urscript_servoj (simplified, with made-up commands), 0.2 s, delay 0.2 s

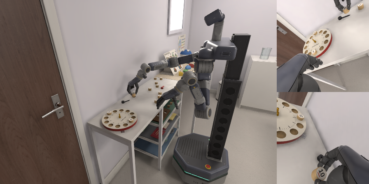R joints -29 80 -71 26 55 -54 23, 597 248 890, 0 0 -100, 82 57 0, 23, tips 15 27 124, 24 65 126, 6 65 125, -10 43 56, -22 42 51. L joints 107 24 -35 131 51 -115 -22, 252 426 930, 0 0 -100, -98 -20 0, 96, tips 15 12 123, 21 -106 124, 4 -106 125, -13 -107 122, -28 -104 102. Torso joints 535. Base. Camera 46 1257 1430, 40 -81 -42, -90 -43 -4
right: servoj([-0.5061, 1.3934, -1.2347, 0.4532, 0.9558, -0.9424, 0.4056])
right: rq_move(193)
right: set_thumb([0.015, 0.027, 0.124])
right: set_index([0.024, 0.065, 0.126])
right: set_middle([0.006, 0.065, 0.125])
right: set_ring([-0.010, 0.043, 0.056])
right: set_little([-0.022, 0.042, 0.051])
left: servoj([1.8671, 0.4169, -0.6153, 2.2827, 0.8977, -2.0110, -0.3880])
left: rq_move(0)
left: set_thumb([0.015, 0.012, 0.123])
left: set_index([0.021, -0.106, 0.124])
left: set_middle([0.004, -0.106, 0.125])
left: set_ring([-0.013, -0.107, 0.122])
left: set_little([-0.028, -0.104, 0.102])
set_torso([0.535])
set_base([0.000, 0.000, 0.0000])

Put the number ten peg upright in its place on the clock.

right: servoj([-0.5166, 1.3954, -1.2340, 0.4384, 0.9569, -0.9405, 0.4021])
right: rq_move(233)
right: set_thumb([0.019, 0.060, 0.111])
right: set_index([0.021, 0.044, 0.118])
right: set_middle([0.006, 0.051, 0.119])
right: set_ring([-0.010, 0.043, 0.055])
right: set_little([-0.021, 0.041, 0.051])
left: servoj([1.8672, 0.4177, -0.6155, 2.2730, 0.8963, -2.0064, -0.3934])
set_base([0.002, 0.013, -0.0001])
